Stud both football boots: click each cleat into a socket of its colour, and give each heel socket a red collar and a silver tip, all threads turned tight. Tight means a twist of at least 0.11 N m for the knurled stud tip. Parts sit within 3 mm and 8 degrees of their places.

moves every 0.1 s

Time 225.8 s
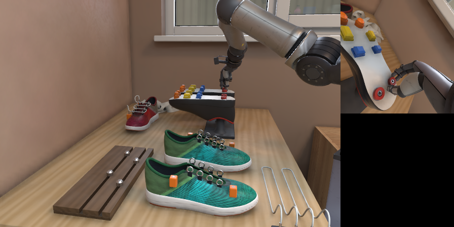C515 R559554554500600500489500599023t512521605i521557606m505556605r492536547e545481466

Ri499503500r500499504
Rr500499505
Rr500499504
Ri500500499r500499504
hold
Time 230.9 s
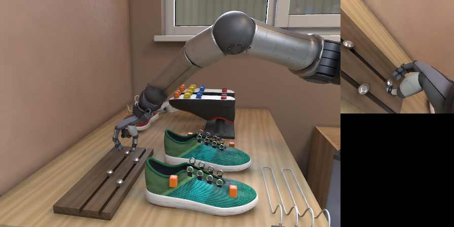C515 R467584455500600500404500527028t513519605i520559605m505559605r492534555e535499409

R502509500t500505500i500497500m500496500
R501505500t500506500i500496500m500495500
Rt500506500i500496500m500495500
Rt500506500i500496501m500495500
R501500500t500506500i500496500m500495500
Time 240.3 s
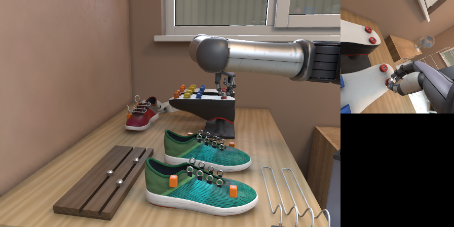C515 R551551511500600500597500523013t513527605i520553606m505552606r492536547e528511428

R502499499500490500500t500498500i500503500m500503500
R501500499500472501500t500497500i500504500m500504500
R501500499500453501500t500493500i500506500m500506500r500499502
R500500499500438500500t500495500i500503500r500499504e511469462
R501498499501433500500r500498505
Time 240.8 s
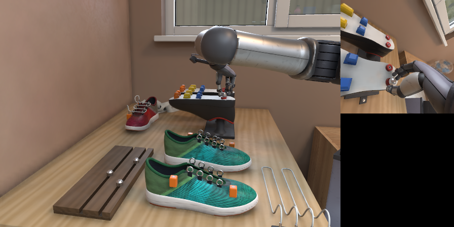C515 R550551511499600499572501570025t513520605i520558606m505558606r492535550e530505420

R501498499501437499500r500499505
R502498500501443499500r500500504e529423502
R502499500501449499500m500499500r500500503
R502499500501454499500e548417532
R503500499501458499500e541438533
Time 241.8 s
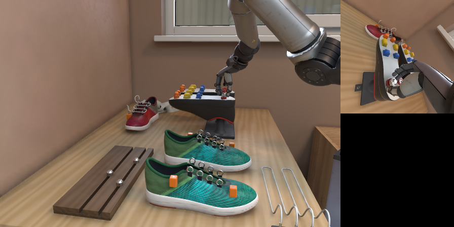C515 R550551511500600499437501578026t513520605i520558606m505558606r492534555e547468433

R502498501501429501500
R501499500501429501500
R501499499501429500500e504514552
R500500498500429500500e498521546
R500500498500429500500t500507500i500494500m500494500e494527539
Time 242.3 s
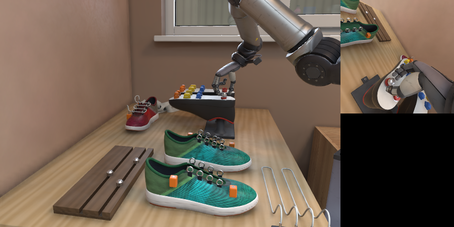C515 R551551511500600500401500488025t513520605i520558606m505558606r492534555e549470456

R500500498499429500500
R501499498500440500500t500507499i500494499m500493499
R501499498500462501500t500502499i500494499m500493499
R500499498500484501500i500495500m500494499
R500499498500499500500t500506499i499499500m500499499e498503501
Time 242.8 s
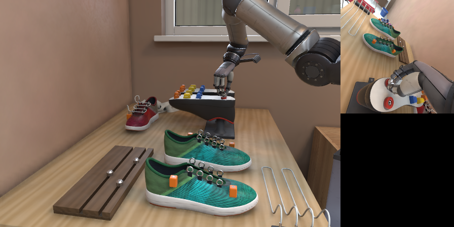C515 R550551511500600500427500432013t513524605i521550606m505549606r492534555e549475465

R501499499500514500500t500511497i499498499m500498498r500500498e497501496
R501499499500535500500
R500499499500554500500t500510497i499497498m500496498r500500497
R500498498500566500500t501509498i499496499e493489469
R500498498500570500500t502510498m500495498r500500498
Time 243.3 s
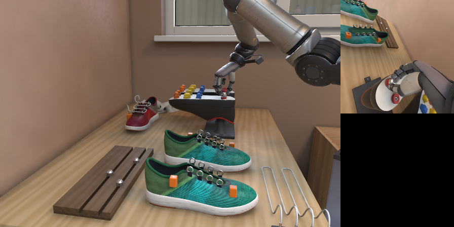C515 R551551511500600500401500484012t512526605i520551605m506551605r492534552e548473460

R500498499500571500500t502511497m499494498r500500498
R500499499500571500500t502513496i499495498r500500498
R500499499500571500500r500500498
R500499499500571500500r500500498
R500499498500571500500r500501498
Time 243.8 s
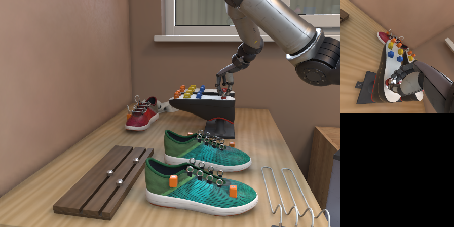C515 R551551511500600499434501575011t512527605i520551605m505550605r492534549e544471438

R500499498501567500500e498505447
R501499498501558500500
R500499499501549500500t503512496r499501499
R499498500501544500500
R499498500501545500500
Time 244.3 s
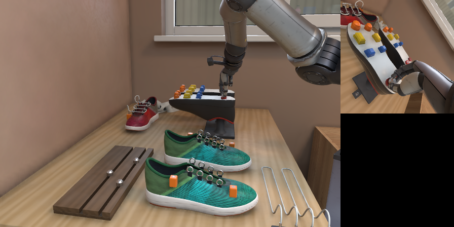C515 R551551511500600499506501600011t513528604i520552605m504551606r491536547e542475421

R499499500501549500500
R500499500501554500500
R500499500500561500500e475574506
R501499500500567500500t503511497i499493498m500493497r500501500
R501499500500571499500
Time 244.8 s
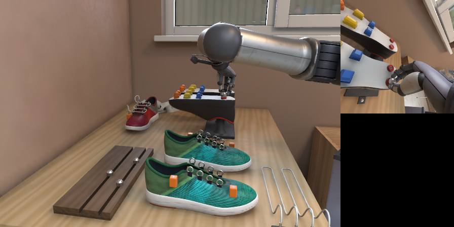C515 R551552511499600500576501565011t513528604i520551605m504551606r491536547e531504418

R501498499500564499500
R501498499500543499500
R501498499500522500500
hold
hold
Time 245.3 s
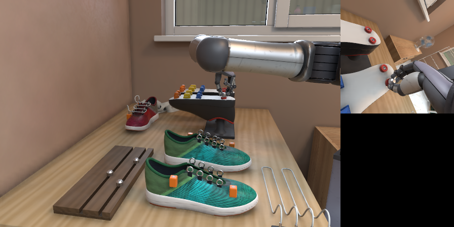C515 R551551511500600500597500522011t513527605i520551605m504550605r491536547e528510428

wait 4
R502498499
hold
hold
R501498499500499500500t501510497i499495498m500495498
R501498499500498500500t501504499i499498499m500498499
R501498499500496500500t500499500i500501500m500501500e500502498
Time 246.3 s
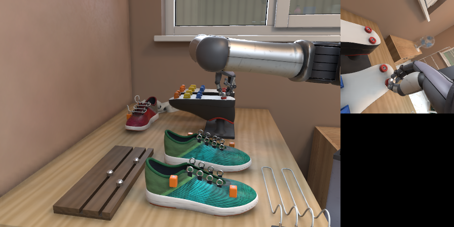C515 R551551511500600500597500523011t513527605i520551605m504550605r491536547e528510428

R501498499500490500500t500498500i500502500m500502500e500503494
R501499499500472500500t500497500i500503500m500503500
R501500499500452500500t500497500i500504500m500504500
R501500499500438500500t500496500i500505500m500506500r500499503
R501498499500433500500r500498505e517449471
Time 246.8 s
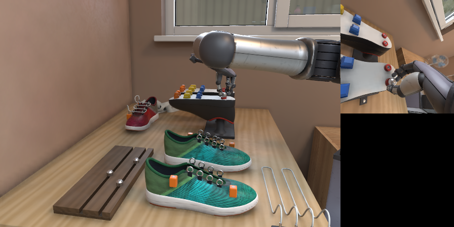C515 R551551511499600499578501563021t513522605i520556605m504555605r491536548e530506420

R501498499501437500500m501503500r501498506
R501498500501443500500
R502498500501449500500r500499503e538416518
R502499500501454499500
R503500499501458499500e541437534
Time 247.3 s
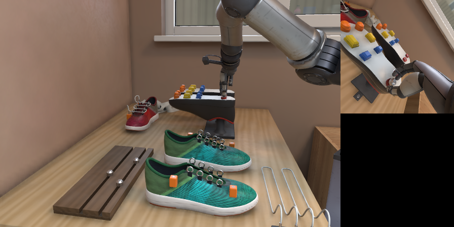C515 R550551511498600499508501600025t513520605i520558605m505558605r491534555e543475421

R504500499501460498500r500500501e521469527
R503500499501455499500e497500523
R500499500501445499500
R498498501501436500500
R499498501501431501500
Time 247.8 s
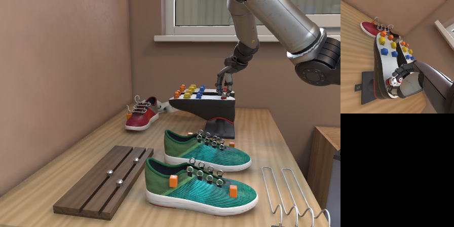C515 R551551510501600499443501582025t513520605i520558605m505558605r491534555e546469434

R501498501501429501500e510498561
R502499499501429501500
R501499499501429501500e507511553
R501500498500429500500e501520546
R501500498500429500500t500506500i500496500m500495500
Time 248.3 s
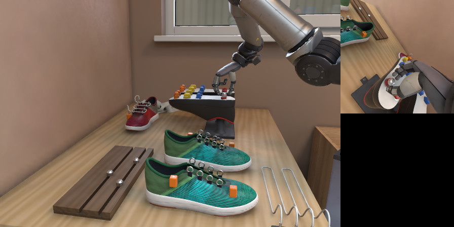C515 R551551511500600500400500496025t513520605i520558605m505558605r491534555e549470456

R500500498500429500500e500520533
R500499498500442500500t500506500i500496501m500494500
R501499499500464500500t500506499i500495500m500494499
R500499499500486500500t500501500i500494500m500494500
R500499498500500500500i500493500m500499500
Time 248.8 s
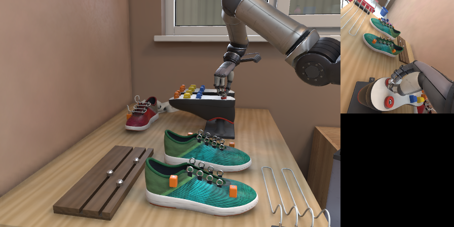C515 R551551511500600500427500432013t513526605i521552606m505551606r491534555e549476465

R500499498500516500500t500505499i499498499m500498499
R501499499500537500500t500510497i499498499m500497498r500500498
R501499499500556501500t501513496i499498498m500495498e495491479
R501499499500566501500t501510497m500496498r500500497
R500499499500570500500t501510497i499496499m499495498
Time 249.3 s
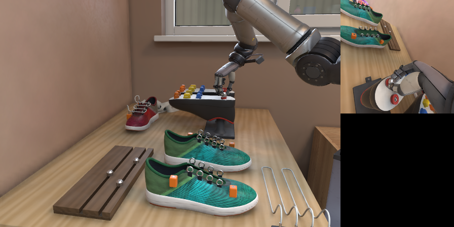C515 R551551511500600500403500476011t513527605i520551605m506552606r491534553e548473460

R500499499500571500500t501511496i499495498m499494497r500500498
R500499499500571500500t501512496r500500498e487497445
R500499499500571500500r500500498
R500499499500571500500r500500498
R501499499500571500500r500501498
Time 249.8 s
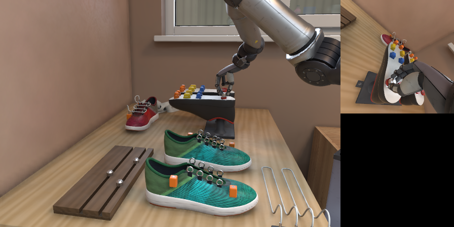C515 R551551511501600499428501570011t513527604i520550605m505551605r491534550e544472438

R501499499501566500500e500503449
R501499499501558500500
R501498499501549500500r500501498
R500498500501544500500
R500498500501545500500
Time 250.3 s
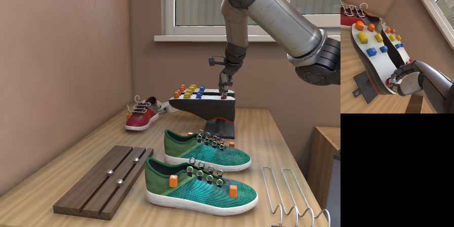C515 R551551511500600499501501600011t513528604i521551605m505552605r491535547e542475421

R501498500501550500500t501509498r500501499
R501499500501556500500t501507498i499496499m500495498r500501500
R502499500501562500500t501508498m500494498
R502499499501568500500t502510497i499495499e481559524
R502498499501571500500t502511497
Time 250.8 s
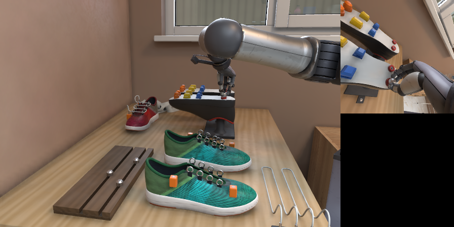C515 R550551511500600499571501571011t513528604i520551605m505552605r491536547e531504418

R502498499501562500500i498494498m500493497
R502498499501541500500
hold
Rt501510497i499496499m500495498
Rt501509497m500496498
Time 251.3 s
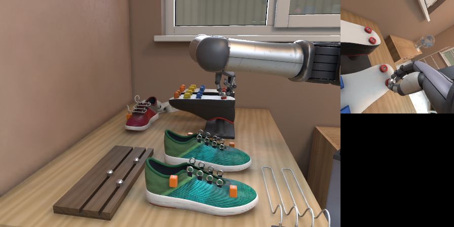C515 R551551511500600501598500522011t513527605i520551605m505551605r491536547e528510428

Rt500510497
Rt500509498m500496499
R501499499500499500500t500503499i500499499m500498499
R501499499500498500500t500499500i500501500m500501500
R501499499500496500500t500498500i500502500m500502500
R501499499500491500500t500497500i500503500m500503500e500503494
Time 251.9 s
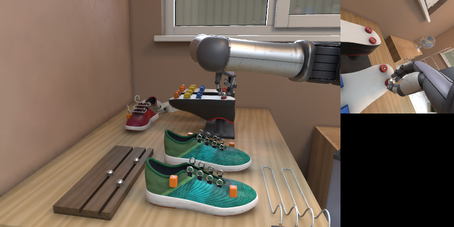C515 R551551511500600500597500525015t514525605i520553605m505552605r491536547e528510428

R501499499500474500500t500496500i500504500m500504500
R501499499500454500500t500495500i500505500m500505500r500499503
R500499499500439500500t499497500r500498505
R501499499500433500500r500498506e516451470
R501498499501436500500
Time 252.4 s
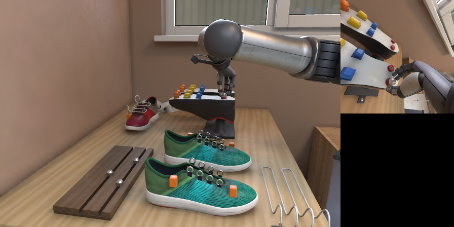C515 R550551510499600499558501581025t513520605i520558605m505558605r491534553e531502417

R502499500501442499500r500500503
R502498500501448499500r500500502e537417517
R502499500501454499500
R503499499501458499500e543433534
R503500499500461499500e524465528
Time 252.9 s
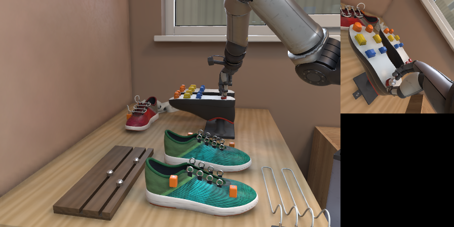C515 R551551511499600499493501600026t513520605i520558605m505558605r491534555e546470424

R503500499501458499500e502494523
R500499500501448499500
R499498501502438500500
R499498501501431501500e502501555
R501499501501429501500
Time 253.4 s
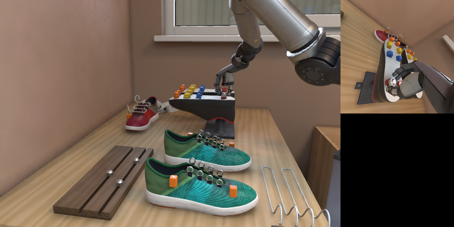C515 R551551511500600499424501565026t513520605i520558605m505558605r491534555e547467438

R501499500501429501500
R501499498501429500500e508509554
R501499498500429500500e500519547
R501500498500429500500t500507500i500495500m500495500
R500500498499429500500e499521534
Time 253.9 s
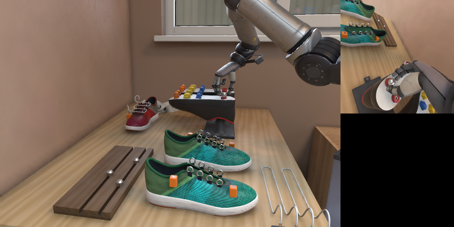C515 R551551511501600500402501480023t513521605i520557605m505557605r491534555e548472459

R500499498499438501500t500507500i500495500m500495500
R501499498500460500500t500506500i500495500m500495500
R500499499500482500500t500501499i500495500m500495500
R500499498500498500500m500500499
R500499499500512500500t500508498i499498499m500498499
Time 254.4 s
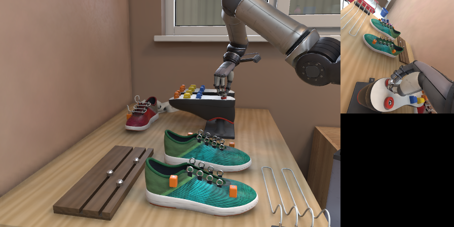C515 R551551511500600500426500432013t513525605i520550606m505552605r491534555e549476465

R501499499500533500500t500514496i499497498m500496498r500500498e497496489
R500499499501552500500t500515496m500495498
R500499499501565500500t501511497r500500498
R500499499501570500500t501511497i499496499r500500498e491489462
R500499499500571501500t501512497i499495499m499494498r500500498
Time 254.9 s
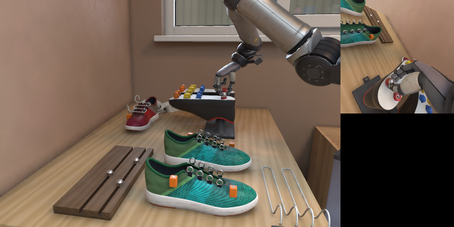C515 R551551511500600500400500502011t513528605i520551605m505552605r491534552e547472457

R500499499500571501500t501514496r500500498
R500499499500571501500m500494497r500500498
R500499499500571500500i499495498r500500498e487507437
R500499499500571500500r500501498
R501500499500568500500e498506446
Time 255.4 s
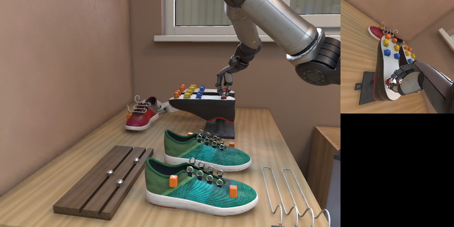C515 R551551511500600499440501580011t512528605i520551605m505552605r491534549e543472433

R501499499501559500500
R501499500501550500500t503513496r500501498e502503472
R501498501501545500500
R500499501501545500500
R501499500501549500500
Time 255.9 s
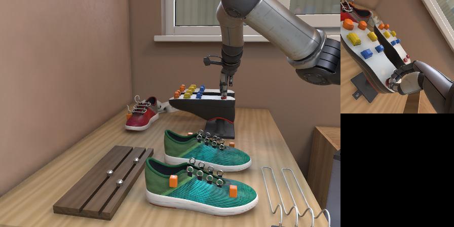C515 R551551510500600499517501599011t512529605i520552605m506552605r491536547e541479419

R501499500501554500500
R502499500501561500500e473577502
R502499500501567500500
R502499500501571500500
R502499500501566500500
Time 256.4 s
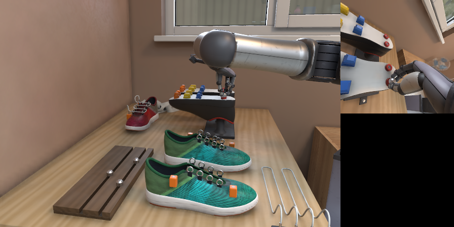C515 R550552511500600500587500550011t513529605i520552605m506552605r491536547e530507421

R503498499501546500500
hold
hold
hold
R502499499
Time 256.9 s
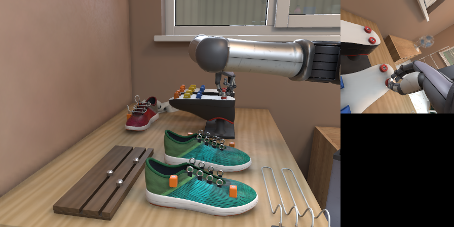C515 R551551511501600501598499522011t513528605i520551605m506551605r491536547e528510428

Rt502512496m499495498
Rt501506498i500498499m500498499e500502501
R502499499500498501500t500499500i500501500m500501500
R502499499500496501500t500499500i500502500m500502500
R501499499500492501500t500498500i500503500m500503500
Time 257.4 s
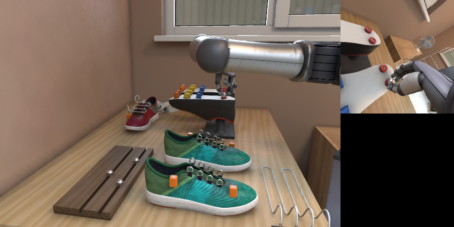C515 R551551511500600500597500524015t513525605i520553605m505553605r491536547e528511428

R501499499499477501500t500497500i500504500m500504500
R500500499499458500500t500494499i500505500m500505500r500499503e505487471
R500499499500441500500t499495499r500498505
R500499499501433500500t499498499r500498505
R501498499501435500500r500499505e520439480
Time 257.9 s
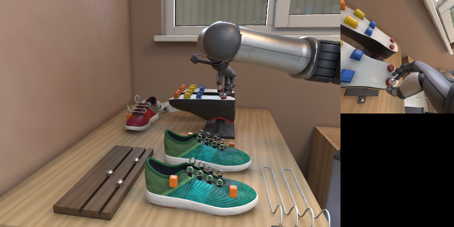C515 R550552511499600499561501579026t513520604i520558605m505558605r491534552e531503418

R502498499501441500500
R502498500501447499500e535419514
R502499500501452499500r500500501e545416528
R503500500501457499500e540435532
R504500499501459499500r500500501e521467527
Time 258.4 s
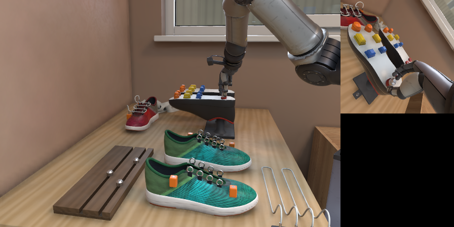C515 R551551511499600499494501600025t512520604i520558605m505558605r491533555e545471423

R503500499501456499500e500495523
R500499500501446499500
R499498501501437500500
R499498501501431501500
R501498501501429501500
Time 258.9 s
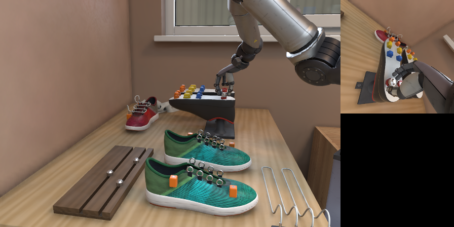C515 R551551511501600499431501572025t512520604i520558605m505558605r491534556e546469438

R501499500501429501500
R501499499501429501500e511507554
R501500498501429500500e501519547
R501500498500429500500t500504500i500496500m500496500e497524540
R500500498500429500500
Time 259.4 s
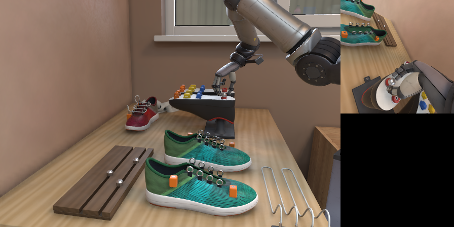C515 R551551511500600501405501470022t512522604i520556605m505556605r491534556e548472459

R500499498499438500500i500496500m500496500
R501499498499460500500t500503500i500496500m500496500
R501499498500482500500t500503500i500496500m500496500
R500499498500498500500t500503500i500496500m500496500
R500499499500512500500t500503500i500495500m500501500e498501497
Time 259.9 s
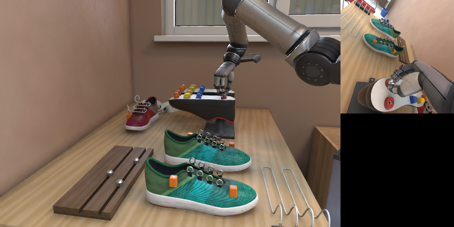C515 R551551511500600500426500432013t512525604i520551605m505552605r491534556e549476465

R500499499500533500500t500499500i500497500
R500499499501552500500t501504499i499499499m500497499
R500499499501565500500t501508498i498497499m500495499r500500498e494489471
R501499499500570501500t501509497i499497498m500495498
R501499499500571501500t501510497i499496498r500500497
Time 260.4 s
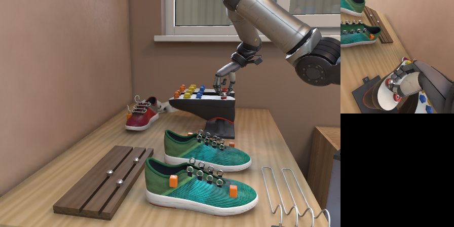C515 R551551511500600500400500502012t512527604i520550605m505551605r491534554e547472457

R501499499500571500500t502510497i499495498m500495498e487496448
R501499499500571500500r500500498
R501499499500571500500r500500498
R501499499500571500500r500500498
R501499498500568500500e499504446
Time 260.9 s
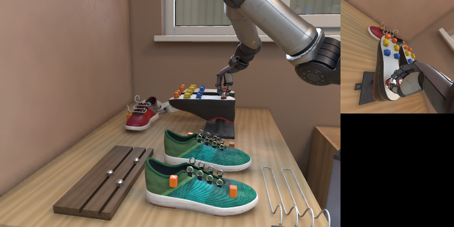C515 R551551511500600499449501586011t513527604i520550605m506551605r492534551e543472434

R501499498501559500500r500501498e505499460
R501499499501550500500
R500499500502544500500
R500499500501545500500t501508498r500501498
R500499500501549500500t500506498
